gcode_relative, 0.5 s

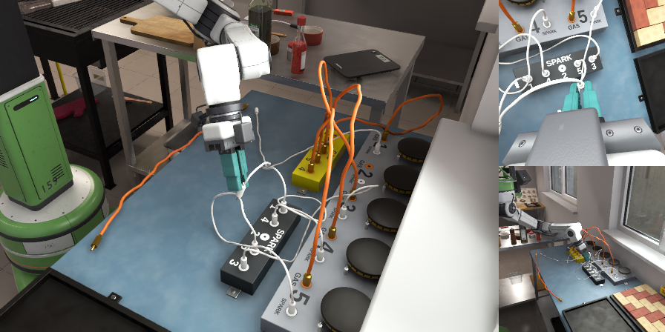R 820 -151 166, 38 -32 -87, -14 -95 29, 11. Base. Camera 1153 -726 721, -37 70 -61, 88 48 1

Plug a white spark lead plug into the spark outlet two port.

G91 G1 X36.8 Y11.9 Z-44.7 A9.8 B-11.5 C-14.3 S0.4
